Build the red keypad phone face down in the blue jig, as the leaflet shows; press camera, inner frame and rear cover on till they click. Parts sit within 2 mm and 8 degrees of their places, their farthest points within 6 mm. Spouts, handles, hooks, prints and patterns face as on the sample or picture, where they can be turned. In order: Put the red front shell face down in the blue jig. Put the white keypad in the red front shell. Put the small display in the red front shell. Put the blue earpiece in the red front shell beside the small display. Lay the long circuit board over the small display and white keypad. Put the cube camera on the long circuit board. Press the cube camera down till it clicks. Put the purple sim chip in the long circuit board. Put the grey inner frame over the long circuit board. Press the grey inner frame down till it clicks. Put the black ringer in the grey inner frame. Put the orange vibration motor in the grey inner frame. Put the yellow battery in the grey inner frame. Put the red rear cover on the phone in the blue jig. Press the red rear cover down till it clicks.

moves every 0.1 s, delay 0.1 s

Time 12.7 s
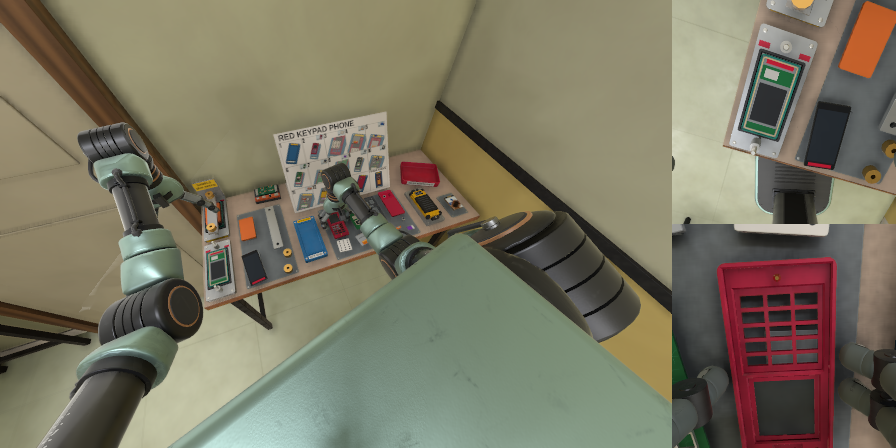C555 R500677376500600500406500465063t500459646i512539647m488539647e541620308 L400621338500600500582500557126t500575645i512426647m488426647e431590270 E465555

Rt500505500i500495500m500495500
Rt500501500i500495500m500495500
Rt500502500i500499500m500499500
Rt500506499i500497499m500497499
Rt500509498i500496499m500496499
hold
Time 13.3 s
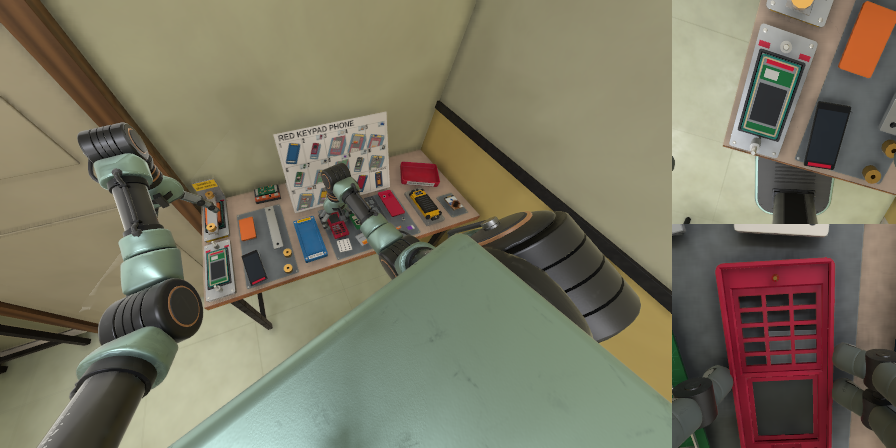C555 R500677376500600500406500465057t500462646i512536647m488536647e541620308 L400621338500600500582500557126t500575645i512426647m488426647e431590270 E465555

Ri500494499m500494499
Rt500507499
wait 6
R499494499
R498490499
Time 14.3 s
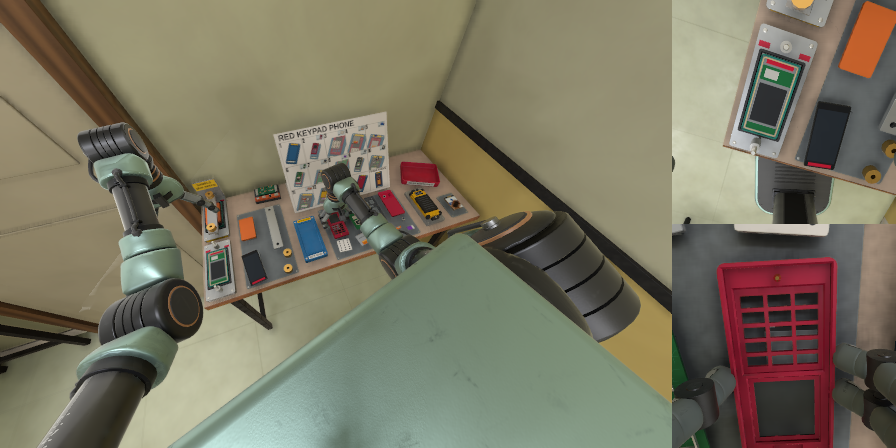C555 R500677376500600500406500465056t500463645i512536646m488536646e541620308 L400621338500600500582500557126t500575645i512426647m488426647e431590270 E465555

R493485495
R487483489
R476484482
R467489477500501500500
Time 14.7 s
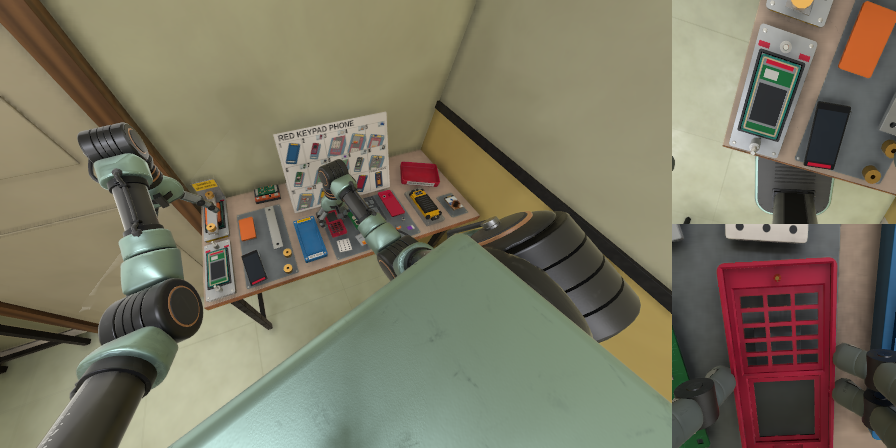C555 R497672375500600500406500465056t500463645i512536646m488536646e539620307 L400621338500600500582500557126t500575645i512426647m488426647e431590269 E465555

R463494474
R463496474500501500500
R469498478
R476500482
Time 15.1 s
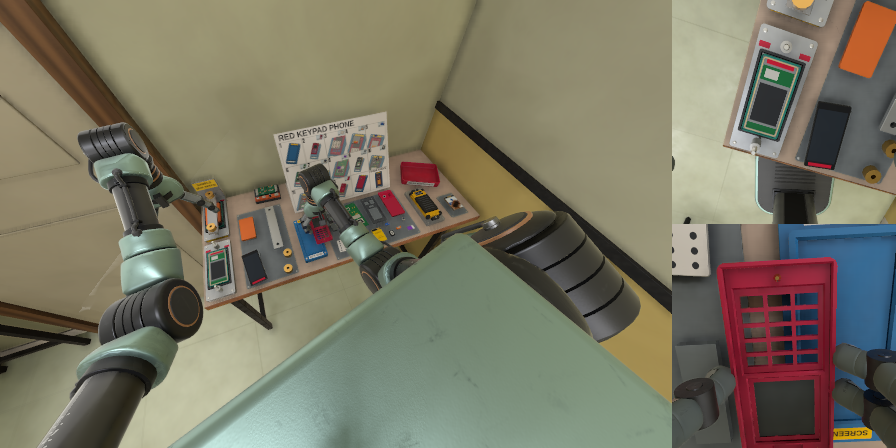C555 R483669365500600500406500466056t500463645i512536646m488536646e528621300 L400621338500600500582500557126t500575645i512426647m488426647e432590270 E465555

R485503488
R492504493
hold
hold
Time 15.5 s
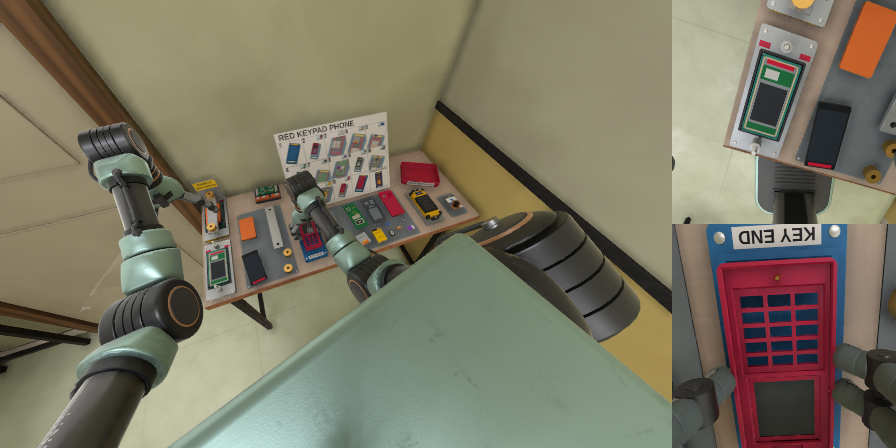C555 R475670360500600500406500466056t500463645i512536646m488536646e522621296 L400621338500600500582500557126t500575645i512426647m488426647e432590270 E465555

hold
hold
R501503499
R501507499500500501500
R501508499
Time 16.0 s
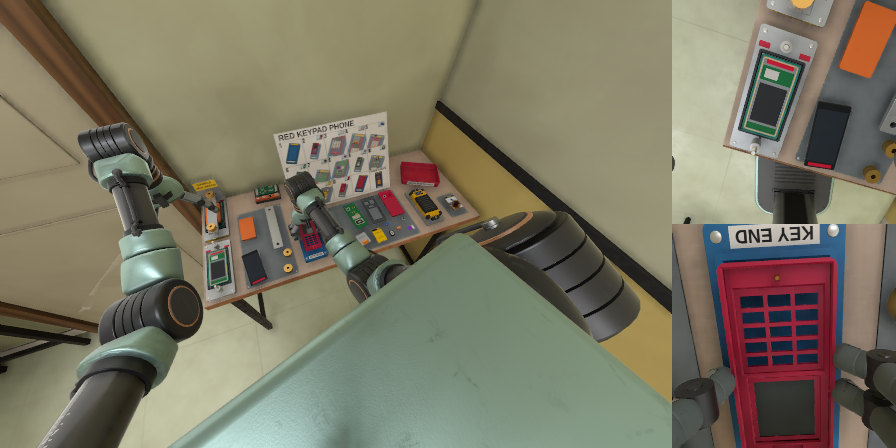C555 R475671360500600500406500466056t500463645i512536646m488536646e522621296 L400621338500600500582500557126t500575645i512426647m488426647e432590270 E465555

R501506499
R500504499
hold
R500500499
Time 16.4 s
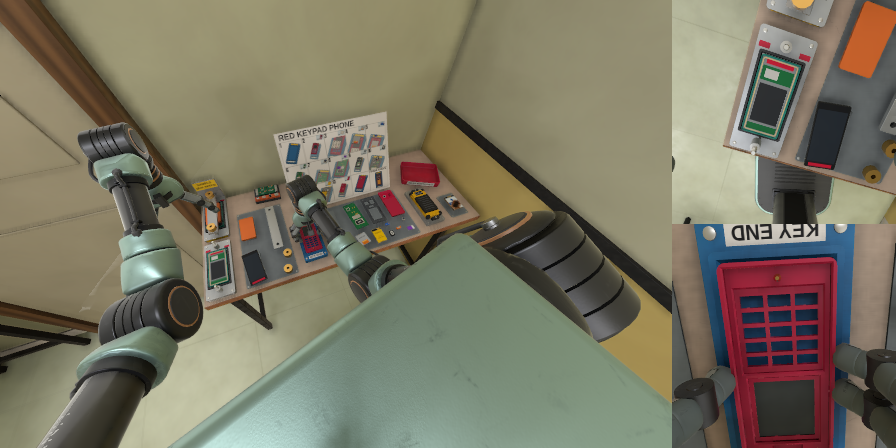C555 R475674360499600499406499466056t500463645i512536646m488536646e522621295 L400621338500600500582500557126t500575645i512426647m488426647e431590270 E465555

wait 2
Rt500504500i500497500m500497500
Rt500501500i500500501m500500501
Rt500499500i500502500m500502500
Rt500497500i500503500m500503500
Rt500496500i500504500m500504500
